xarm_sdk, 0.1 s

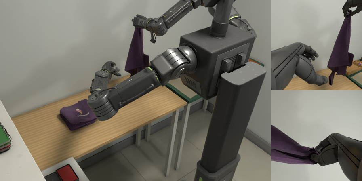R 596 -11 541, 77 -53 -36, 62 76 20, 0, tips 15 37 103, 16 49 106, 3 47 105, -10 41 102, -23 43 92. L 500 194 361, 14 -81 -57, -93 8 -35, 56, tips 12 -5 104, 18 -74 105, 3 -73 105, -10 -74 102, -23 -76 91. Base. Camera -595 901 1181, 64 -49 -59, -59 -81 3
right.set_servo_cartesian([595.8, -11.0, 540.7, 151.0, 65.8, 114.2])
right.set_gripper_position(0)
right.move_thumb(14.5, 37.0, 102.9)
right.move_index(16.5, 49.5, 106.2)
right.move_middle(2.8, 47.5, 105.0)
right.move_ring(-10.2, 41.2, 102.1)
right.move_little(-22.9, 42.9, 92.1)
left.set_servo_cartesian([499.7, 193.7, 360.8, -148.6, -48.2, -119.3])
left.set_gripper_position(588)
left.move_thumb(12.3, -5.0, 104.4)
left.move_index(17.8, -73.5, 105.2)
left.move_middle(3.1, -73.1, 105.2)
left.move_ring(-10.4, -73.8, 102.2)
left.move_little(-23.2, -75.9, 91.4)
base.move(0.0, 0.0, 0.0)

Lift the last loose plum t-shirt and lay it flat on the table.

right.set_servo_cartesian([603.0, -0.2, 541.1, 149.2, 76.3, 114.6])
right.move_thumb(14.9, 51.5, 96.4)
right.move_index(16.5, 35.1, 100.9)
right.move_middle(3.7, 42.4, 102.9)
right.move_ring(-10.2, 41.1, 102.1)
right.move_little(-22.9, 42.8, 92.1)
left.set_servo_cartesian([499.7, 194.0, 360.9, -148.5, -48.2, -119.4])
left.move_thumb(12.3, -4.8, 104.4)
left.move_index(17.8, -73.1, 105.2)
left.move_middle(3.1, -73.3, 105.3)
left.move_ring(-10.4, -73.7, 102.2)
left.move_little(-23.2, -76.0, 91.6)
base.move(0.1, 0.1, 0.0)
